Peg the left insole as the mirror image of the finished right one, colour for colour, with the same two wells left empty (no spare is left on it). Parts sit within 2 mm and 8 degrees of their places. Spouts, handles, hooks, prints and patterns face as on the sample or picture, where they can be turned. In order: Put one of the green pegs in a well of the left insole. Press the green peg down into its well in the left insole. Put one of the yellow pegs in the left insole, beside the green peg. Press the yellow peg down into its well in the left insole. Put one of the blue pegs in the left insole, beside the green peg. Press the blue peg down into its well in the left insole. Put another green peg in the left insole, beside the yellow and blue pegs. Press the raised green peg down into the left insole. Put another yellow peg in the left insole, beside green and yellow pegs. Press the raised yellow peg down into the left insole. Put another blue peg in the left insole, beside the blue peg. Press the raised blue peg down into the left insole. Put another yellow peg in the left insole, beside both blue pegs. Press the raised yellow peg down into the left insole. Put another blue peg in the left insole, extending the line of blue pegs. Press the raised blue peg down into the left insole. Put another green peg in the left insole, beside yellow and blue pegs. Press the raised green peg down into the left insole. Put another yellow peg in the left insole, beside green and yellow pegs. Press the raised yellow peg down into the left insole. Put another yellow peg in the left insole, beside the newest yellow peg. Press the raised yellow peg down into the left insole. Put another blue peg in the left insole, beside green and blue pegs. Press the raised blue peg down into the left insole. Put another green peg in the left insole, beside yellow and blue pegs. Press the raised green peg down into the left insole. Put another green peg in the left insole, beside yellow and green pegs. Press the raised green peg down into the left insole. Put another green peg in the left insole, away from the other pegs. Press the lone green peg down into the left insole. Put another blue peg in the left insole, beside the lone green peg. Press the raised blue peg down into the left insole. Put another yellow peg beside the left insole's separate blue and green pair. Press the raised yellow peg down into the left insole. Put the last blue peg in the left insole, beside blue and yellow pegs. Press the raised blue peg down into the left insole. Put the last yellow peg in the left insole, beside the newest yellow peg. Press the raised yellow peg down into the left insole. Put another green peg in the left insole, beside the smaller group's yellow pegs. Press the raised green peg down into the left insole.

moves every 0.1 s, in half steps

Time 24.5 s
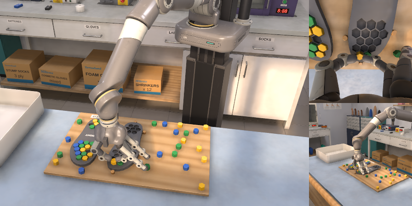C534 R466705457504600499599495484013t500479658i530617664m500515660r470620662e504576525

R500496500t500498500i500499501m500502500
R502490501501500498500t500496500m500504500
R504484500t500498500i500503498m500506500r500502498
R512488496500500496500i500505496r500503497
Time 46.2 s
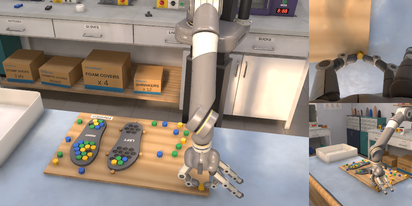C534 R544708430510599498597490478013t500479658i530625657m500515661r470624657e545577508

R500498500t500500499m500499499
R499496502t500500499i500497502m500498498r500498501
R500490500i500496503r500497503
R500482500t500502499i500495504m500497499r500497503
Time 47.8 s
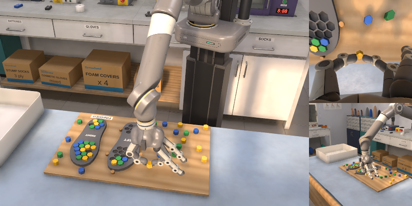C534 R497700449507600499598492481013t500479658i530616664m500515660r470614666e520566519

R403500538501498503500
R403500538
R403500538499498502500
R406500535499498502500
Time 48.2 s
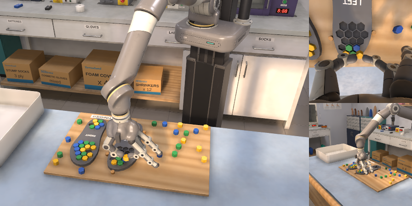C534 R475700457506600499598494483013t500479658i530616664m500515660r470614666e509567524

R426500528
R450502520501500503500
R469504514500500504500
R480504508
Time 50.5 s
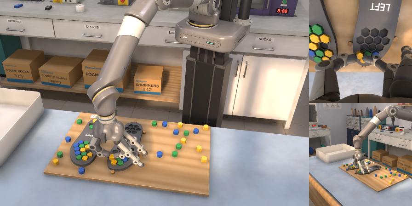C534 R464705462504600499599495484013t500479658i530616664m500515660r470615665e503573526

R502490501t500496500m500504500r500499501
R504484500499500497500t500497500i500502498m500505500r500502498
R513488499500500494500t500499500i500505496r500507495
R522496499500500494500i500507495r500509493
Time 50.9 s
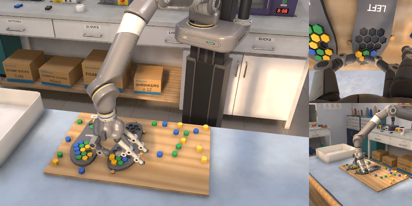C534 R465702461507600499598493484021t500476658i530618662m500520660r470616664e502571527

R524504498498500493500i500506495r500508494
R518506498r500505496
R508514501i500501499
R502522501i500505496
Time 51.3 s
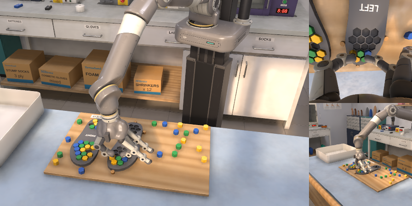C534 R469704461510600498598490484021t500477657i530620661m500521660r470623658e502572527

R500528500501500498500i500505496r500501499
R499528502
R499524504
Rt500497505
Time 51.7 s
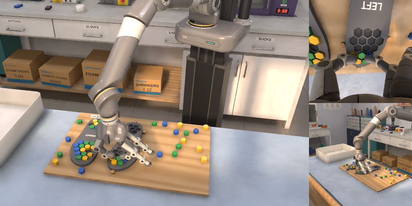C534 R468706461509600498598490484018t500480654i530624658m500521660r470624657e502574527

R503520503t500496505
Rt500495506
R503516503t500490506m500504500
R503502503t500489507
R508486503t500487507m500504500
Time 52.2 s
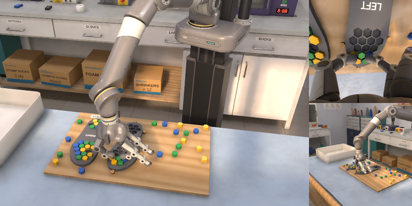C534 R469706461509600498598490484023t500478656i530623658m500524660r470624657e502573527

R519478507501502498500t500488506m500501500
R539478510500506500500t500493503
R561486514500506500500t500502498e530454498
R577494516500504500500t500505497e536456496
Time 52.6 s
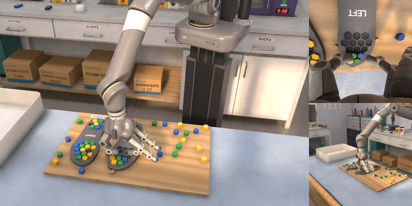C534 R477702463510600498598490481034t500467661i530623658m500525660r470624657e506565527

R581500517501506498500t500506497e536460496
R581500517501506498500
R581500517500504500500
R581500517500504500500
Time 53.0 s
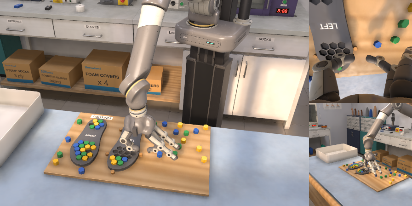C534 R495702467510600497597490477029t500473658i530623658m500525660r470624657e514557526

R567504514501506498500
R550510510501506498500
R531512507
R519508505500502500500
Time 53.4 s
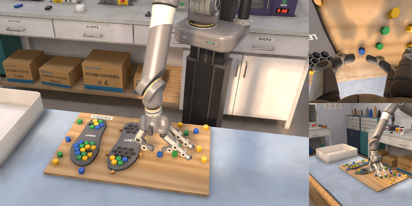C534 R507703469510599497596490473029t500473658i530623658m500525660r470624657e519554525

R509506503
R502502501
hold
hold
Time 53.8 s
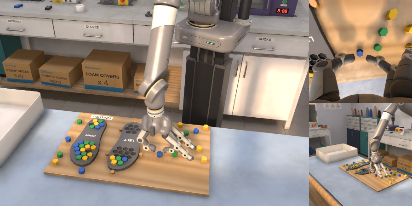C534 R508704469510599497596490473029t500473658i530623658m500525660r470624657e520554525

R500508500t500503500m500495500
R500516500
R500518500t500503500m500495500
R500512500t500504499m500495500
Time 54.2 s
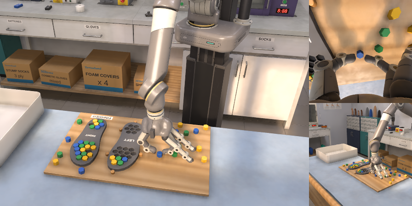C534 R508707469510599497596490473022t500475658i530623658m500520660r470624657e519556524

R500506500m500495500
R500504500t500504499m500495500
Rt500504500m500495500
R499498502t500504500m500495500
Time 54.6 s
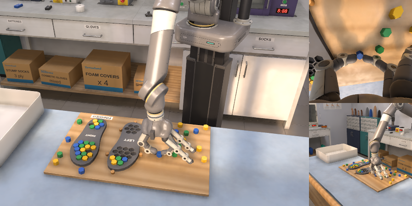C534 R508708469510599497596490473014t500479658i530623658m500515660r470624657e519557523

R499496502t500500499i500501499m500498499
R500496500t500499499i500499501r500497503
R500490500i500498502r500496504
R500482500t500502499i500498502m500497499
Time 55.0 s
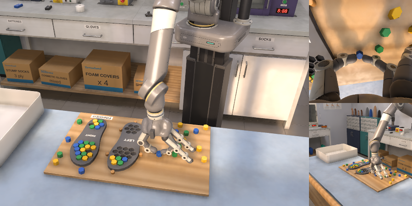C534 R508707469510599497596490473013t500478658i530622659m500514660r470623659e519556524

R494474500i500498502
R484470496500498500500
R464476493501496503500
R444484490501494503500r500500499
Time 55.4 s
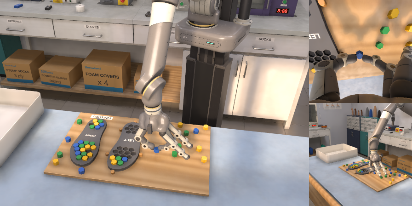C534 R504701469509600497596491474013t500479658i530620661m500515661r470619662e519553526

R438492490501494503500
R440498490501494503500
R444500490501494503500
R444500490500494504500e486520497
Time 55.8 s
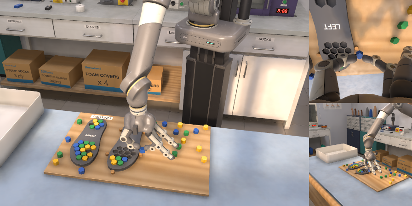C534 R491700466507600499597492479013t500479658i530620661m500515661r470614666e513557527

R448502491500494504500e489520496
R456502492e488518498
R466502494499496502500
R478504496499496504500
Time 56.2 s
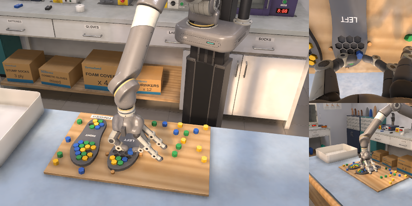C534 R481700465506600499598494483013t500479658i530620661m500515661r470614666e510561526

R490508498
R496508499
hold
R499502502500498500500
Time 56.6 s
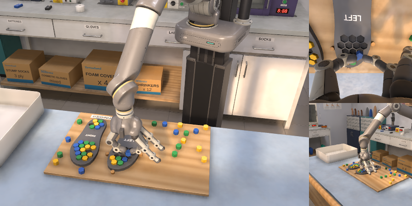C534 R479702464504600499598496483013t500479658i530620661m500515661r470614666e510562526

hold
R500500500
hold
R503504499
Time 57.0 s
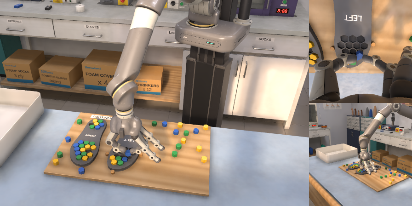C534 R479702465504600499599496484013t500479658i530620661m500515661r470614666e510562526

R504508500
R503512499
R500512500
R500512500
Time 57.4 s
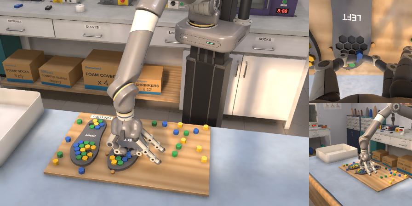C534 R480704464504600499599496484013t500479658i530620661m500515661r470614666e510564525

R500510500
hold
R500504500
hold
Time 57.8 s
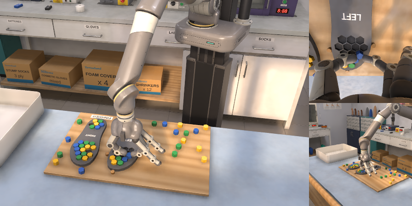C534 R480705464504600499599496484013t500479658i530620661m500515661r470614666e510565525

hold
Rt500501500r500505496
R499500502m500499500r500502499
Rt500499500m500501500r500501500
R500496500t500498500m500502500
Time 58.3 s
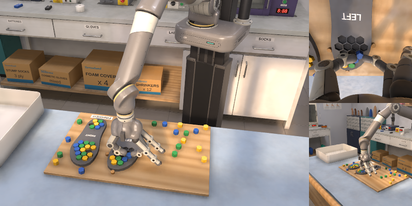C534 R480705464504600499599496484013t500479658i530620661m500515661r470615665e510564525

R502490501501500498500t500496500m500504500
R504484500t500497500i500501499m500506500r500502499
R513488499500500496500t500499500i500503497r500507495
R522494498498500493500i500504497r500507494
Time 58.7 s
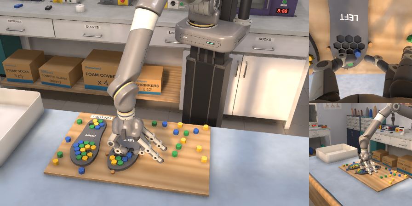C534 R482703464507600499598493484022t500476658i530621660m500521661r470618663e509563526

R520502499498500493500t500501500i500504497r500508493
R516508497500500494500
R509514499i500501499
R502520501
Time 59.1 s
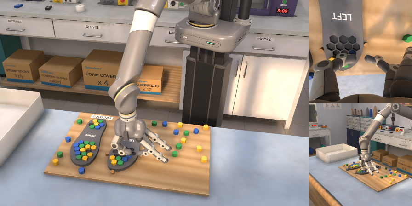C534 R485704464510599499598490484021t500477657i530624657m500521661r470620661e508564526

R499526502r500505496
R497528503t500499502
R499522502
Rt500496505
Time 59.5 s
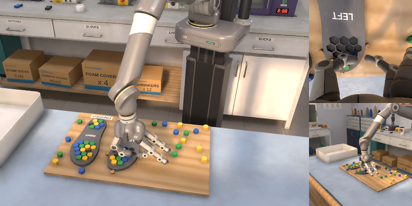C534 R484706464509600498598491484017t500481653i530625657m500521661r470624658e508566525

Rt500494506
R504518501t500493507
R504516501t500488508m500503500
R504500501t500487508m500503499
R506484502t500485508
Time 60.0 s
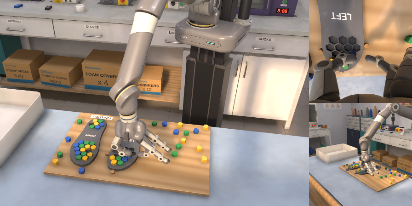C534 R485705464509600499598491484025t500475658i530625657m500523660r470624657e508565525

R518478503t500487507
R540478502499502497500t500493503m500501500
R568486500t500503498
R588496499500502500500t500506496
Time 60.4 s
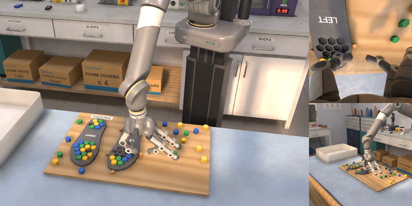C534 R496702464510599498598489483034t500468661i530625657m500524660r470624657e512559526

R596500499t500507496
R596500499e557478485
R596500499500502500500
R594500499
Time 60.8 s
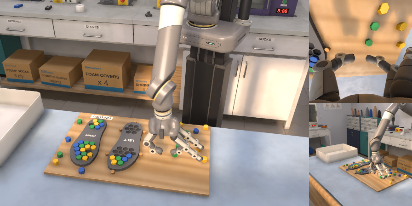C534 R518702463510599498598490482028t500473658i530625657m500524660r470624657e524554523

R596500499
R596500499
R596498499500502500500
R592500500
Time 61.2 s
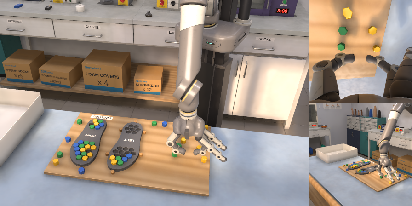C534 R539702463510600498598490481028t500473658i530625657m500524660r470624657e536551520

R573506499
R553510501501502498500
R534510500
R520508499
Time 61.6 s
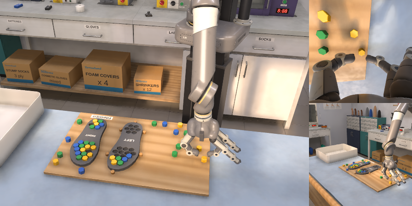C534 R550704463510599498597490480028t500473658i530625657m500524660r470624657e544551518

R508506501
R502502501
hold
hold
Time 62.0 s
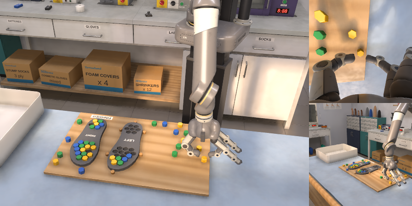C534 R550704463510599498597490480028t500473658i530625657m500524660r470624657e544552518

R502508501t500503500m500495500
R503518503
R501518503t500503500
R500512500t500504500m500495500
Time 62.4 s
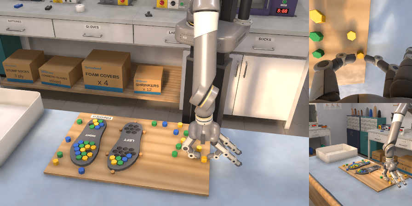C534 R551707463510599498597490480021t500476658i530625657m500520660r470624657e544554517

R500506500m500495500
Rt500504499m500495500
Rt500504499m500495500
Rt500504499m500495500
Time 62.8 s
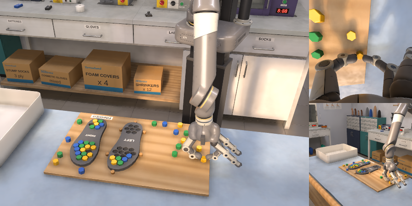C534 R551708463510599498597490480013t500479658i530625657m500515660r470624657e544555516

R500498500t500499500m500499500
R500496500t500500499i500497502m500498498r500498502
R500490500i500496503r500496503
R497482501t500502499i500495504m500497498
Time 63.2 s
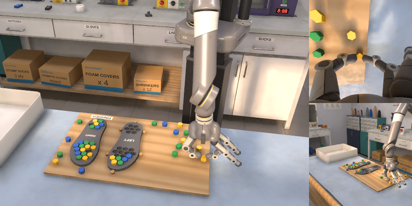C534 R551706463510599498597490480013t500479658i530621660m500515660r470622660e544554517

R493474502i500495504m500497499r500497503
R485470501i500495504r500495504
R464476499
R440484501501500503500r500497502e478492509
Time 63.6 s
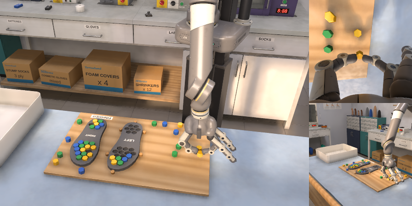C534 R545701464510599498597490480013t500479658i530617663m500515660r470617664e542550520

R414492502501498503500r500498501e466500506
R399498503
R390500502501498503500
R389500501
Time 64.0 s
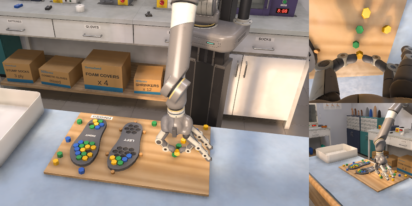C534 R522700464508600499598492482013t500479658i530616664m500515660r470615664e532551522

R392500503
R392500503499498502500
R390500502499498504500
R390500502
